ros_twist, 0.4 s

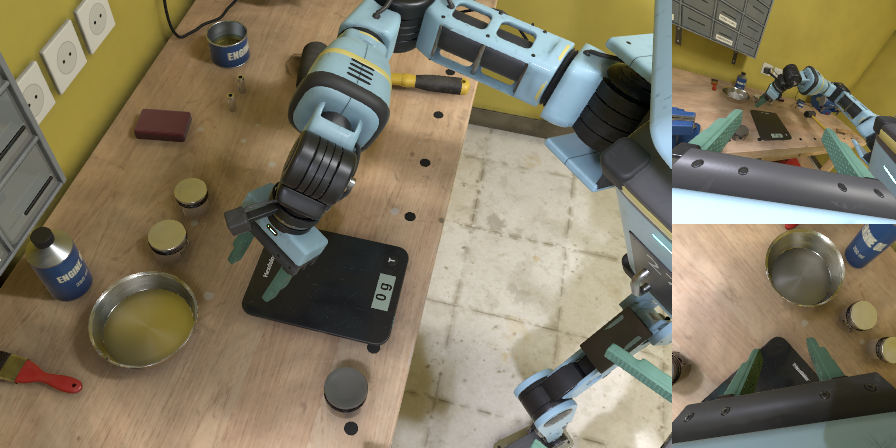R 574 -348 969, 46 -9 -89, 26 -94 23, 61. L 392 36 1133, 27 -96 -7, -94 -28 21, 110. Camera 704 128 1741, -28 -52 -81, -88 48 -1

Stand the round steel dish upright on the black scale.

right_twist: {linear: {x: 0.228, y: 0.062, z: 0.007}, angular: {x: -0.12, y: -0.33, z: -0.52}}
right_gripper: {position: 0.044}
left_twist: {linear: {x: 0.000, y: 0.000, z: 0.000}, angular: {x: 0.00, y: 0.00, z: 0.00}}
left_gripper: {position: 0.110}
